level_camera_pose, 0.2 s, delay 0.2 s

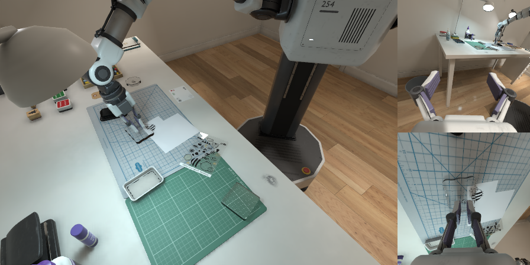R -212 489 489, 25 97 4, 74 -22 63, 12. L 712 443 149, -99 7 -13, -14 -14 98, 96. Camera 532, -1 73 68, 100 1 0
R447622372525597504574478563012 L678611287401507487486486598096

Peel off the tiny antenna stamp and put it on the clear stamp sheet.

R460618372508599489586499552009 L678611288401507487486486598096
